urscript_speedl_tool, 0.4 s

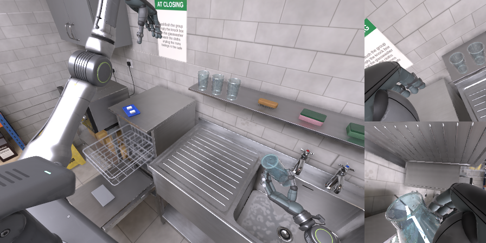R 419 622 465, -1 -64 77, -62 61 50, 63, tips 19 16 148, 25 97 149, 4 96 149, -15 95 144, -33 92 130. L -143 141 816, 0 100 0, -49 0 -87, 114, tips 18 13 147, 25 -124 148, 5 -124 149, -15 -125 145, -33 -123 122. Camera 913, 0 59 81, 100 1 0

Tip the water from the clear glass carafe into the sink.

speedl(in_tool([-0.043, -0.055, 0.056, 0.00, 0.00, 0.00]), a=5) # right
rq_move(149) # right
set_thumb([-0.003, 0.000, 0.000]) # right
set_index([0.000, 0.000, 0.000]) # right
set_middle([0.000, 0.000, 0.000]) # right
set_ring([0.000, 0.000, 0.000]) # right
set_little([0.000, 0.000, 0.000]) # right
speedl(in_tool([0.000, 0.000, -0.092, 0.00, 0.00, 0.00]), a=5) # left
rq_move(0) # left
set_thumb([0.000, 0.000, 0.000]) # left
set_index([0.000, 0.000, 0.000]) # left
set_middle([0.000, 0.000, 0.000]) # left
set_ring([0.000, 0.000, 0.000]) # left
set_little([0.000, 0.000, 0.000]) # left
